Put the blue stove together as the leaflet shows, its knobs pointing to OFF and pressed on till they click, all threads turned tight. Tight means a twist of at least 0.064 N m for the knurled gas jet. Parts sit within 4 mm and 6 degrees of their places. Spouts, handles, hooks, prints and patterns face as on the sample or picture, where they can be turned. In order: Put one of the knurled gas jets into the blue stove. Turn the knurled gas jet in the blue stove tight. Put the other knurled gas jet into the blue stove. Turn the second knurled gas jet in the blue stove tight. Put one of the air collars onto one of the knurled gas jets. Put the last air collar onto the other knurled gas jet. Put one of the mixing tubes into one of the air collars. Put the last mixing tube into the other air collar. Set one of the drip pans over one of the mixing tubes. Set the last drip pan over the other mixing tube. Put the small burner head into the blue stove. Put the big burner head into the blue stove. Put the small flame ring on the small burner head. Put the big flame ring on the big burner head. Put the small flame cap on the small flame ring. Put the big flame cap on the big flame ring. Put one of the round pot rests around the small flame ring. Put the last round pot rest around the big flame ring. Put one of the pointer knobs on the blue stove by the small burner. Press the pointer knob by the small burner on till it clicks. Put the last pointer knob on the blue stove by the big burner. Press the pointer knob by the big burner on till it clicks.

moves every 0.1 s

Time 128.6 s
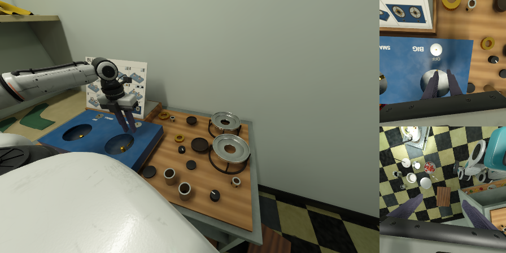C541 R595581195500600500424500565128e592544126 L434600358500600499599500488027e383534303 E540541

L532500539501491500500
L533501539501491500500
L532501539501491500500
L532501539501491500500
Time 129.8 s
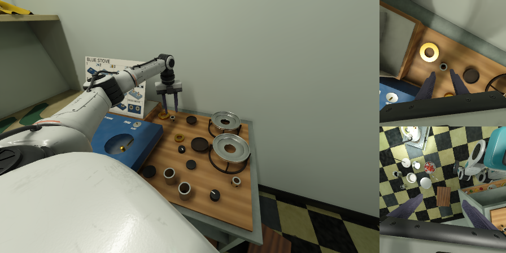C541 R595580195500600500424500565128e592543126 L474609404500600499596500528047e436545340 E540541

L501516504
L499510501
L499506501
hold
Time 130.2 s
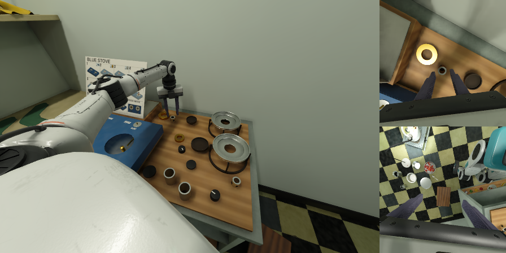C541 R595580195500600500424500565128e592543126 L475615405500600500596500528047e437547340 E540541

hold
L500500500
hold
L500501500
L499504501
L499508502
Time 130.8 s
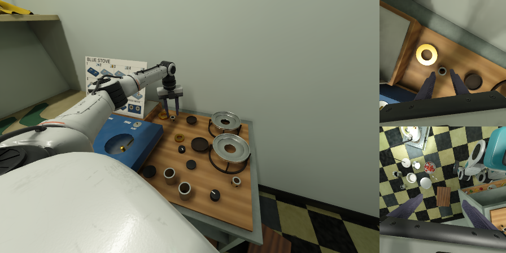C541 R595580195500600500424500565128e592543126 L475615405500600500596500528047e437547340 E540541

L500514502
L500518501
L500516500
L500511500
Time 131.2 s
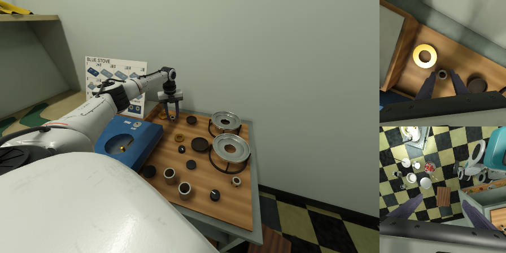C541 R595580195500600500424500565128e592543126 L474622406500600500596500528047e439550340 E540541

hold
L500501500
L500500501500500500460
L500500501500500500460
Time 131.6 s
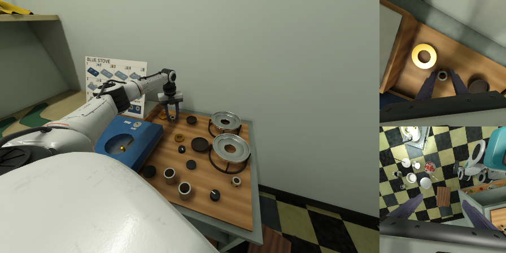C541 R595580195500600500424500565128e592543126 L474624406500600500596500528047e439551340 E540541

L500500500500500500460
hold
L499500500500500500466
hold
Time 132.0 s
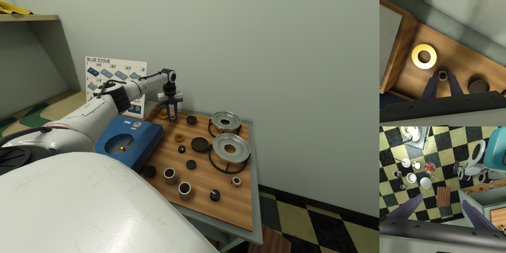C541 R595580195500600500424500565128e592543126 L474624406500600500596500528030e439551340 E540541

hold
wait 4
L501493500
L501484500
L500471500
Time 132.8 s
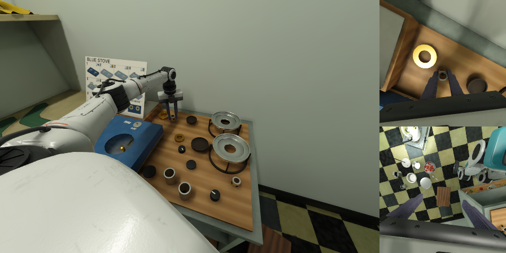C541 R595580195500600500424500565128e592543126 L474621406500600500596500528030e439549340 E540541

L499460498
L497454491499499500500
L494457483499497500500
L489470469500494500500e461491490
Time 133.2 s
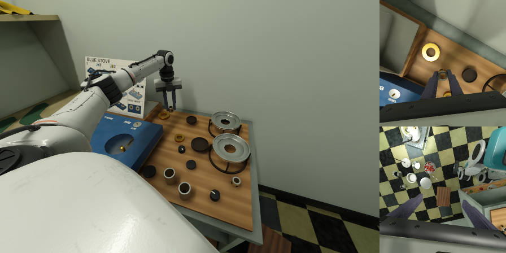C541 R595580195500600500424500565128e592543126 L473602402500600500595500530030e433543339 E540541

L483484456500491500500e448493483
L478494450499490500500
L474499452498490500500
L467501458498488500500
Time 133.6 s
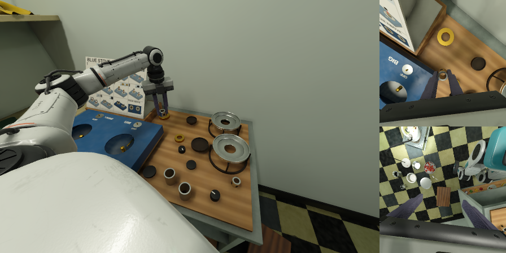C541 R595580195500600500424500565128e592543126 L463597382499600502590500543030e410541330 E540541

L460500465498487499500
L454500472498486499500
L450500479499486500500
L448499485499486500500
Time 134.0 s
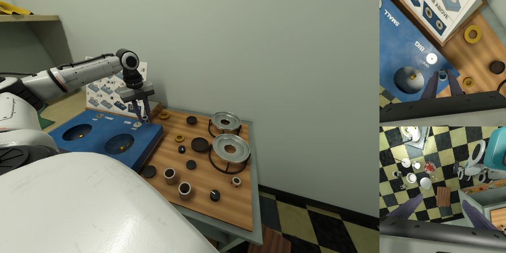C541 R595580195500600500424500565128e592543126 L443597370500600501579499561030e392537315 E540541

L447499489499486500500
L447500493499486500500
L446499496500487500500
L446499496500487501500e486497474
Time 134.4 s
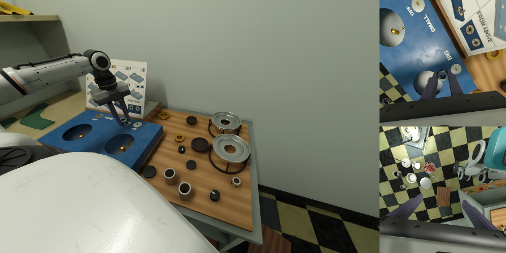C541 R595580195500600500424500565128e592544126 L419597366501600500564499577030e382533301 E540541

L446499496500487501500
L446499497500487501500
L446499497500486501500
L446500497500486500500
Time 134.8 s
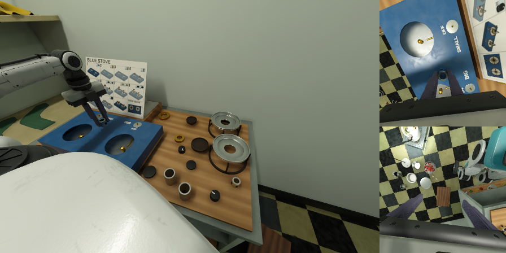C541 R595581195500600500424500565128e592544126 L395596365500600500547500588030e378532292 E540541

L446501496500487500500
L446503496500487501500
L448507497500488501500
L457517498500490501500
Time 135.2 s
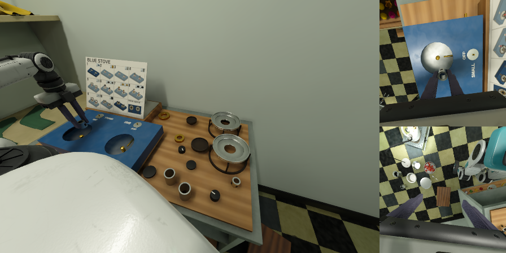C541 R595581195500600500424500565128e592544126 L371598364501600500528500596030e377531289 E540541

L469525498501492501500
L484523499501496501500
L495516500500499501500
L500510501
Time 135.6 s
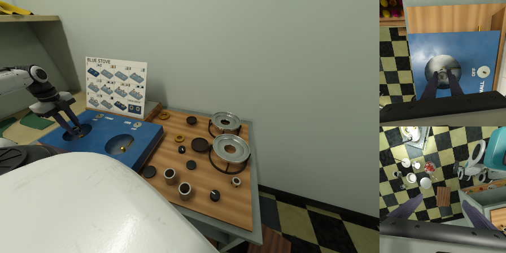C541 R595581195500600500424500565128e592544126 L362608363500600500521500598030e377533290 E540541

L501506501
hold
hold
hold
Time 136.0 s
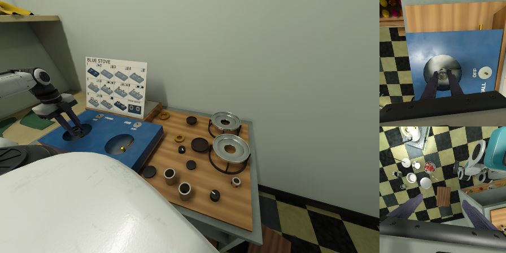C541 R595581195500600500424500565128e592544126 L363609363500600500521500598030e377533290 E540541

L500503500
L499506500
L499507500500501500500
L500507500
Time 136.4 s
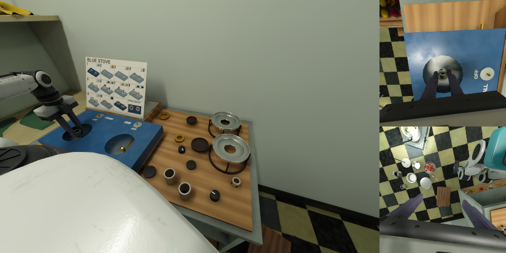C541 R595581195500600500424500565128e592544126 L362612363500600500522500598030e377533290 E540541

L500511500
L500516500
L500515500
L500511500
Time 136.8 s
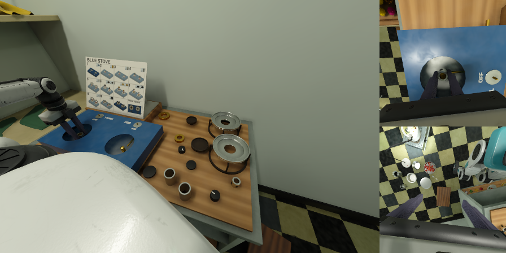C541 R595581195500600500424500565128e592544126 L362618363500600500522500598030e377534291 E540541

L500506500
hold
hold
L500501500500500500510
hold
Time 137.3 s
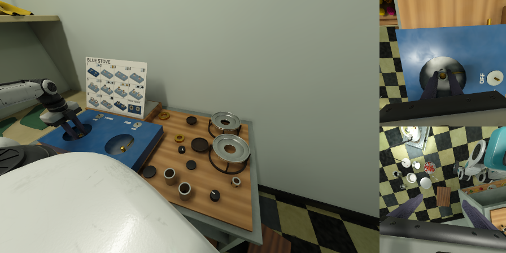C541 R595581195500600500424500565128e592544126 L362619363500600500522500598030e377535292 E540541

hold
hold
L500496500
L500490500
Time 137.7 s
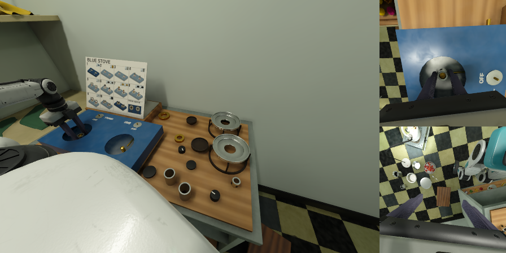C541 R595581195500600500424500565128e592544126 L362618363500600500522500598040e377534291 E540541

L501479499e498500496
L503466499500499500500
L514464496500497500500
L532472490500493500500
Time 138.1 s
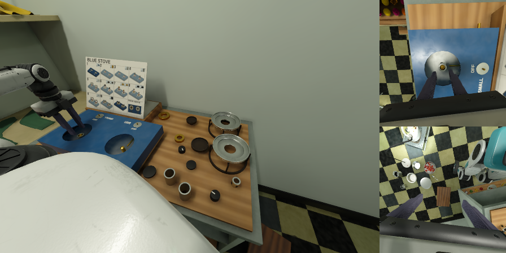C541 R595581195500600500424500565128e592544126 L365605362500600500520500598040e376533288 E540541

L545483486500491500500
L549492484500490500500
L551498484499489499507
L553501484499489499500
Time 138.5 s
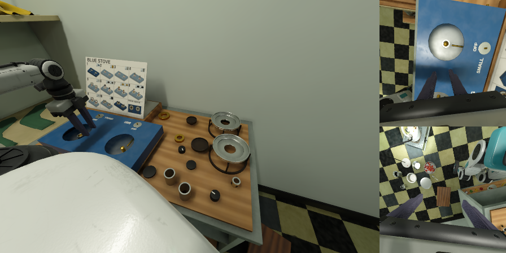C541 R595581195500600500424500565128e592544126 L389600355499600500502500600040e375530281 E540541

L553502483499489499500
L552502483500489499500e500501500
L552502484500489499500e501505506
L553503484499490499500
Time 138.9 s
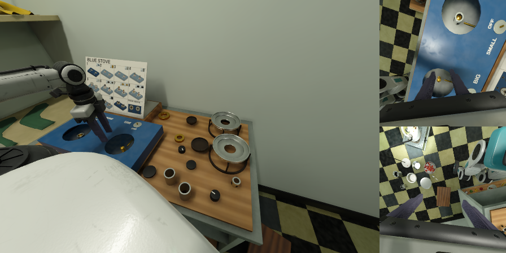C541 R595580195500600500424500565128e592543126 L409601348499600501488499599047e375529281 E540541

L553503484499490499500
L552502484500489499500
L552502484500489499500
L552502484499489499500
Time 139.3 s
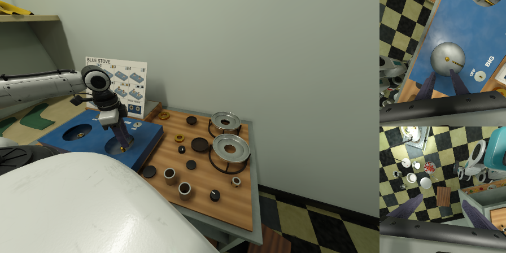C541 R595580195500600500424500565128e592544126 L435602340499600501470499595047e377530290 E540541

L552502484499489499500
L551502485500489499500
L551502484500489499500
L552502484500489499500
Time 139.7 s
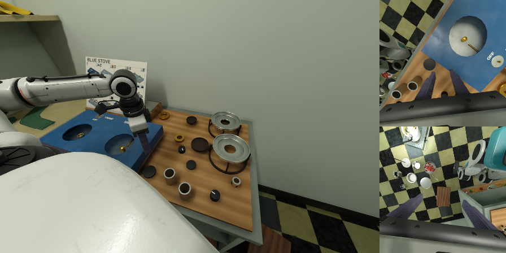C541 R595580195500600500424500565128e592543126 L458603332499600500454499589047e385534307 E540541

L552501484500489499500
L552501484499489499500
L551502484499489499500e547515541
L551502485500489500500e550515537
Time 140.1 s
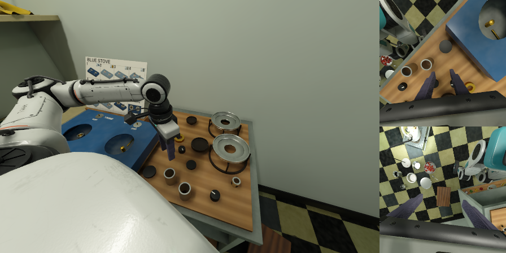C541 R595580195500600500424500565128e592543126 L478604326500600500442500581047e404542326 E540541

L551502485500490500500e554514532
L552503483500490499500e558513526
L552501484500489499500e558509521
L551501484500489499500
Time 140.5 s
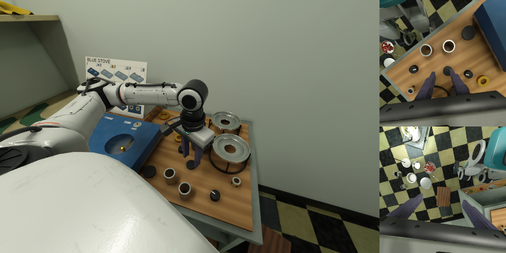C541 R595580195500600500424500565128e592543126 L501604318499600500430499571047e430547338 E540541

L552501484500489499500
L552502483500490499500
L551504484500490499500
L551505484500489499500
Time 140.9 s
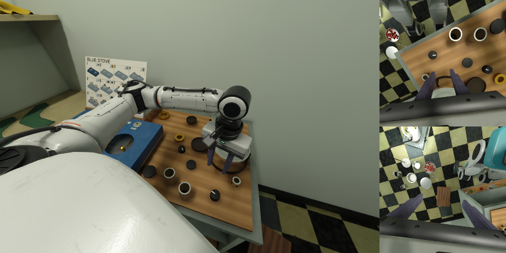C541 R595580195500600500424500565128e592543126 L527605310499600500418499557047e457550340 E540541

L548509485500490499500
L543515487500492499500
L531517491500494499500
L517516495500496499500
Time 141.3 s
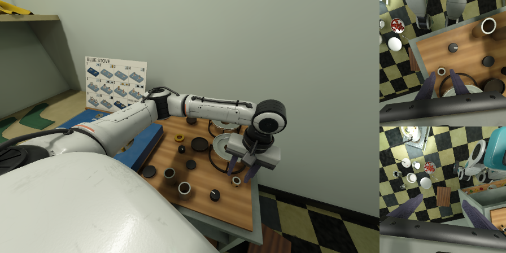C541 R595580195500600500424500565128e592543126 L543611305499600500412499547047e475553336 E540541

L506513498
L501508500
L500504501
hold
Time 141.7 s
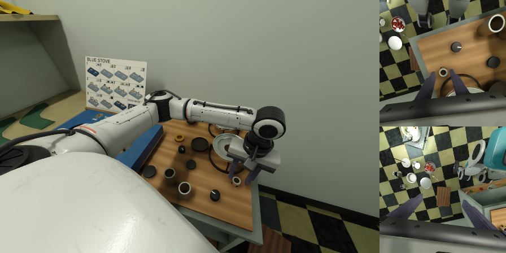C541 R595580195500600500424500565128e592543126 L544615304500600500411500546047e476555335 E540541

hold
hold
L500504501
L500509502
L500514502e497503500
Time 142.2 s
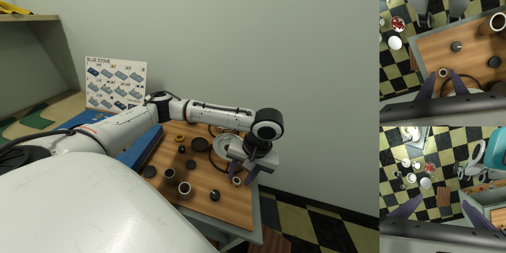C541 R595580195500600500424500565128e592543126 L544616305500600500411500546047e476556335 E540541

L499518501
L499516500
L500510500
L500505500
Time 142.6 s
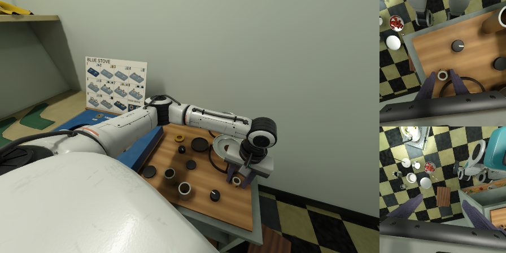C541 R595580195500600500424500565128e592543126 L544623305500600500411500546047e475559334 E540541

hold
hold
L500500500500500500460
L500500500500500500460
L500500500500500500460
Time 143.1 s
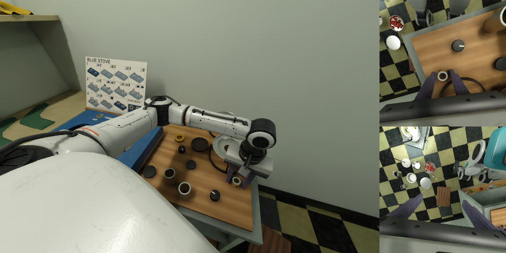C541 R595580195500600500424500565128e592544126 L544624305500600500411500546043e475559334 E540541

L500500500500500500460
L500500500500500500490
L500500500500500500490
L500500500500500500490
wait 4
L500493500
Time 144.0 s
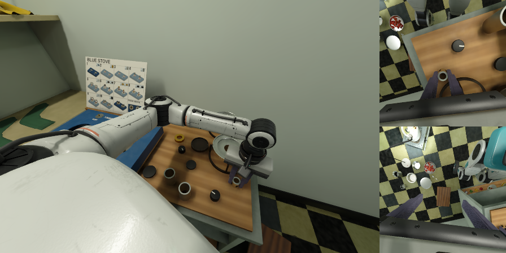C541 R595580195500600500424500565128e592543126 L544624305500600500411500546029e475559334 E540541

L500484500
L499472501
L494463502
L478465506
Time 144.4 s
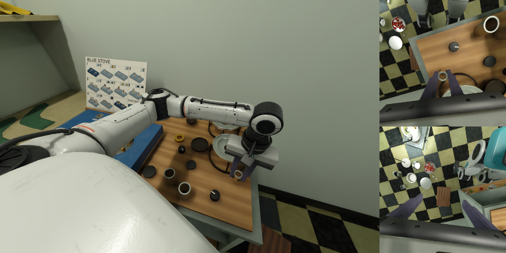C541 R595580195500600500424500565128e592543126 L543612306500600500411500546029e475554336 E540541

L462473511500501500500
L453483515e454489511
L450490516500501501500
L449495515
